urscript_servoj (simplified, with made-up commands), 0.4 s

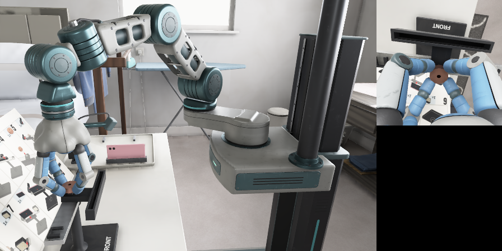R joints 30 -77 40 71 0 69 -8, 531 263 195, 0 0 -100, 57 82 0, 27, tips 0 -23 156, 23 0 154, 0 23 155, -24 0 155. Torso joints 587. Base. Camera 324 803 533, -9 -93 -35, -100 9 2
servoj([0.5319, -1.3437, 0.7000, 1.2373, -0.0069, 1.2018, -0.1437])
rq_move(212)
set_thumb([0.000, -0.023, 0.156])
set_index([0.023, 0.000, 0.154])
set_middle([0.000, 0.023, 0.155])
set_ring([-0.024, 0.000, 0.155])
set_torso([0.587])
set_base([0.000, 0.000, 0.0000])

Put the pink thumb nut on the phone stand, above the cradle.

servoj([0.5333, -1.3449, 0.7025, 1.2308, -0.0123, 1.2086, -1.0445])
rq_move(236)
set_thumb([0.000, -0.022, 0.155])
set_index([0.021, 0.000, 0.154])
set_middle([0.000, 0.020, 0.154])
set_ring([-0.018, 0.000, 0.153])
set_base([0.000, 0.000, 0.0004])
